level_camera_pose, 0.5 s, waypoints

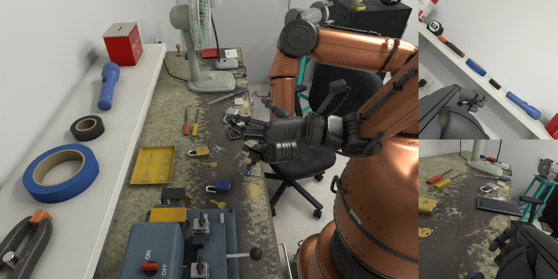R 92 711 672, -49 87 4, 23 8 97, 22, tips 13 15 91, 13 64 92, 5 36 62, -9 34 55. L 63 331 462, -66 -3 75, 75 2 66, 81, tips 13 10 103, 18 -89 104, 3 -89 105, -11 -90 102. Camera 768, -4 66 75, 100 7 0
R523678418451587504523508597022t500500500i500500500m500500500r500500500 L516583366434497575575502566081t500500500i500500500m500500500r500500500

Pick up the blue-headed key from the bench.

R526682409469594512530498595022m500499500r500501500
